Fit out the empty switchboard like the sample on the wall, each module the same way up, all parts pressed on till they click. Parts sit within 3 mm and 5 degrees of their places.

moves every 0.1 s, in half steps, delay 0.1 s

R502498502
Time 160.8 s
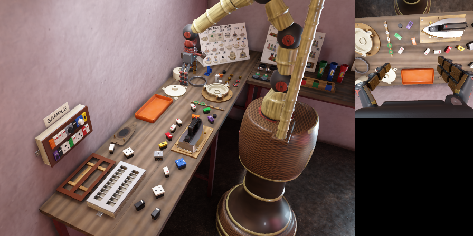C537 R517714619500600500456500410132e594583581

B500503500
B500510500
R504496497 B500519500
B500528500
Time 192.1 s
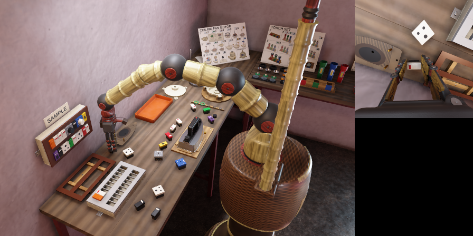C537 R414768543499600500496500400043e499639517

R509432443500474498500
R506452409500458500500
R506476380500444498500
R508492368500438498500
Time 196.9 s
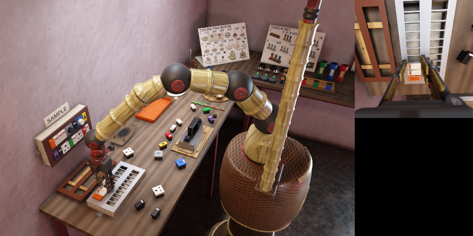C537 R417766472500600500590500457043e501630480

R502496500
Re488504500
hold
hold
hold
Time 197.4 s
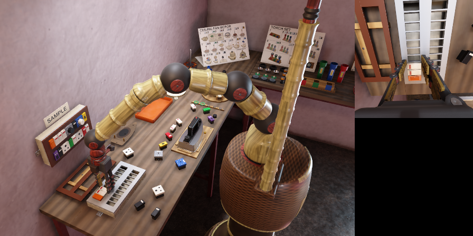C537 R417766472500600500590500456048e500630480

hold
hold
hold
R507476507
R514458518500506500500
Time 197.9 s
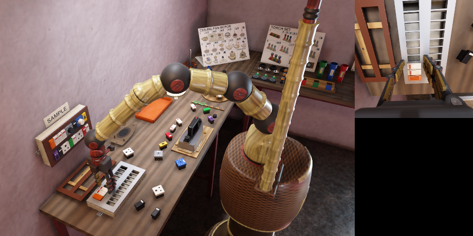C537 R417766472500600500590500456058e500630480

R532454549500518502500
R555468581500532500500
R568480604500540500500
R572488612500544500500
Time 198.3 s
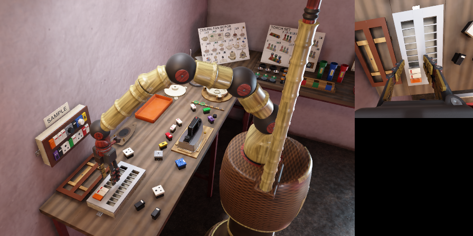C537 R424759482500600500583500445058e506621485

R574494613500544498500
R574494613500544498500
R574494613500544500500
R574494613502544500500
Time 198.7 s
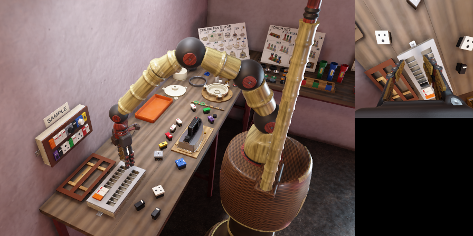C537 R439758506500600499561500421058e514613498

R575494615502546498500
R575494615502546498500
R575494615502544500500
R575492615502544500500
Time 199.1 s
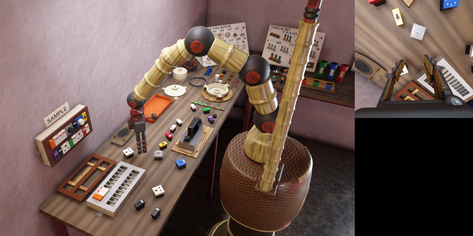C537 R454757530500600499531500405058e523608510

R572492614502544498500
R572494614502544498500
R575494615502544500500
R575492615502544500500
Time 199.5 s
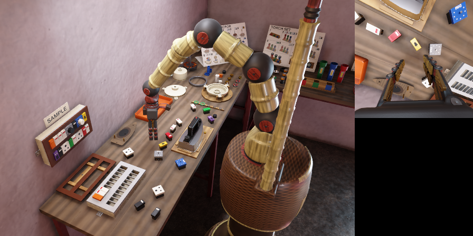C537 R470756555500600499498499400058e531606523

R572492614502544500500
R567496609502542498500
R557508590502536498500
R545520568502526500500
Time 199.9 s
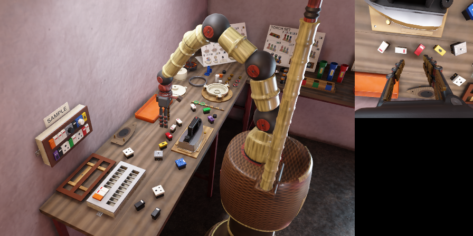C537 R487755581500600499463499407058e540607537

R524524538502514500500
R509522513
R500514500
R499502496502500500500
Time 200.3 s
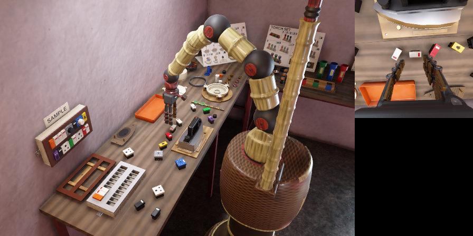C537 R491761589500600499454499411058e540610541

hold
R502496498
hold
hold
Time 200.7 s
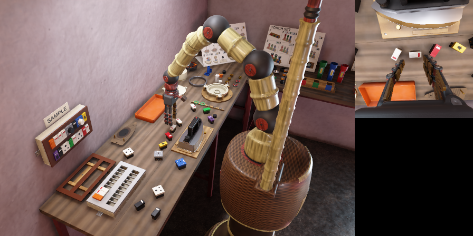C537 R491761589500600500454500411058e540610541

R500498498
R499498496
hold
hold
hold
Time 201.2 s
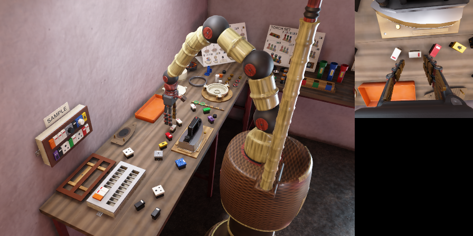C537 R491761588500600500454500411058e540610541

R500518492
R497540486
R498544488
R498530498500502500475
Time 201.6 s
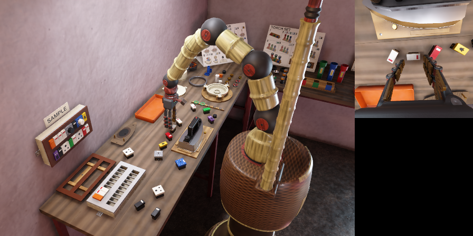C537 R490767587500600500454500411058e538613542

R502518500
R504508499
hold
R502496498
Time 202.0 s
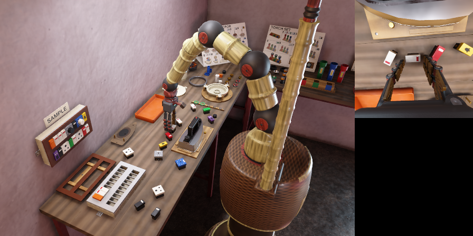C537 R490771587500600500453500412058e536616544

hold
hold
hold
hold
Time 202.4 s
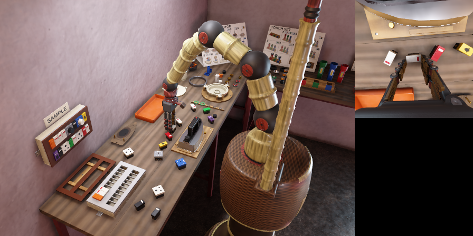C537 R490771587500600500453500412044e536616544

R501474496
R498448490500502500500
R481434469500512500500
R465442440500524500500
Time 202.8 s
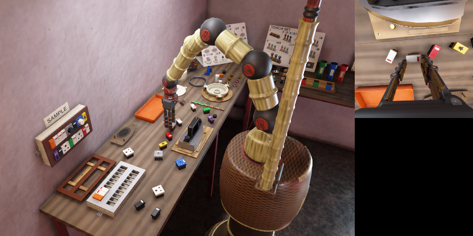C537 R490764586500600500452500412043e538613541

R445464411500534500500
R431482394500540500500
R428492386498544500500
R430492388498544500500
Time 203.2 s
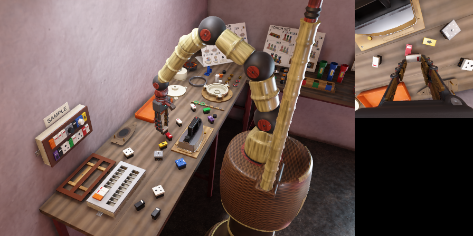C537 R477758566500600501431501428043e535607530

R432492389498544502500
R432492387498544502500
R430492388498546502500
R431492390498546500500
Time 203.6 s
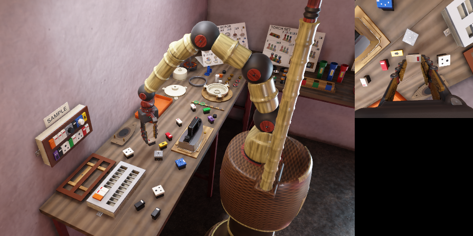C537 R462757542500600501411501455043e527607517

R431492390496544501500
R431492390496544503500
R431492390498544502500
R431492390498546502500
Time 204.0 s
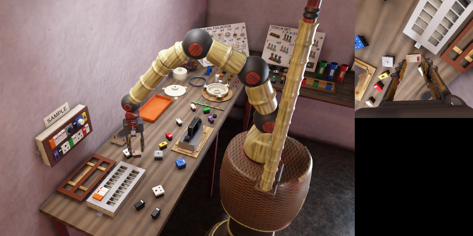C537 R446756518501600501401501487043e520610505

R431492390498546502500
R431490392498544502500
R433492393498542502500
R436494399498542502500
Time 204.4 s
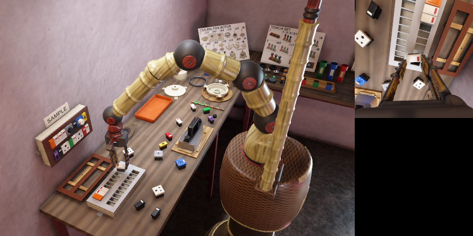C537 R431755494501600501402500520043e512615493

R448502415498536502500
R460508435496526503500
R478516464496516501500
R492518489
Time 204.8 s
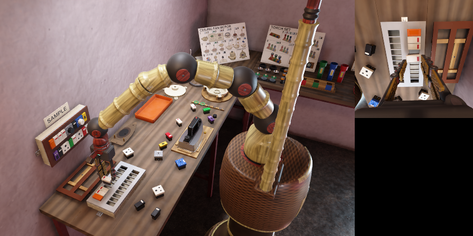C537 R420756477501600501409500542043e506622483

R500512500
R502502502500500502500
hold
hold
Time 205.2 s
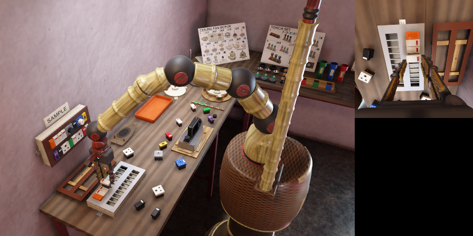C537 R419759476500600500410500544043e504624482

hold
hold
R505496503
R505494503
R505494503
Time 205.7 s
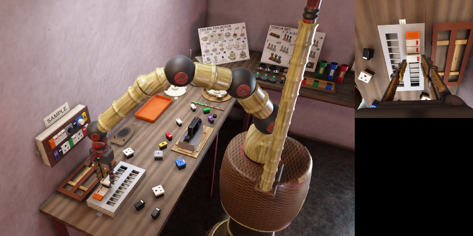C537 R419759477500600500410500544043e504624482

hold
hold
hold
R502502502
R502506502
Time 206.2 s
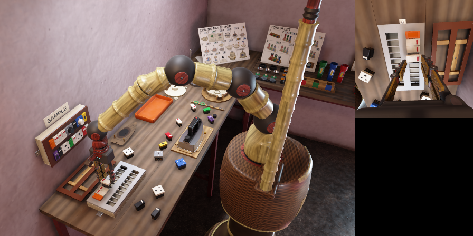C537 R420759477500600500410500544043e504624483

R502512502
R502514500
R504518499
R502520502
